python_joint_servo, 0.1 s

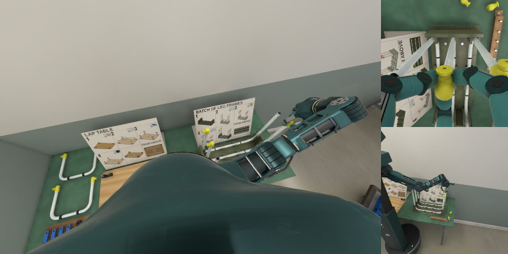R joints 74 53 71 32 -89 144, 315 -547 372, 10 -2 -99, -88 47 -10, 15, tips 0 -15 151, 15 8 152, -14 8 152. Torso joints 721. Base. Camera 95 -13 899, 48 -10 -87, -20 -98 0
arm.servo_j([1.286, 0.927, 1.231, 0.559, -1.556, 2.521])
arm.gripper.move(0.015)
arm.move_thumb(0.000, -0.015, 0.151)
arm.move_index(0.015, 0.008, 0.152)
arm.move_middle(-0.014, 0.008, 0.152)
torso.move(0.721)
base.move(0.000, 0.000, 0.000)

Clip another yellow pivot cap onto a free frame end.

arm.servo_j([1.286, 0.918, 1.224, 0.559, -1.543, 2.512])
arm.gripper.move(0.000)
arm.move_thumb(0.001, 0.002, 0.142)
arm.move_index(-0.013, -0.006, 0.132)
arm.move_middle(0.012, -0.002, 0.136)
